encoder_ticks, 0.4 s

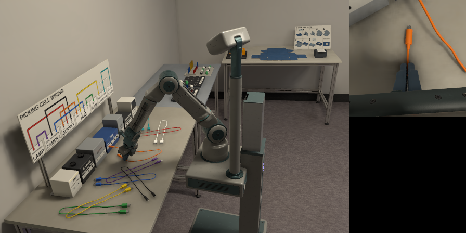R joints -32 31 -10 118 -51 18 92, 561 144 15, 44 -16 -89, -34 -94 1, 2. Torso joints 483. Base. Camera -281 1405 980, 34 -83 -44, -94 -34 -8
1681,2401,1935,3386,1464,2256,3092,2,483,0,0,2048

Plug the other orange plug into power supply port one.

1681,2400,1934,3387,1463,2255,3093,0,483,0,0,2048
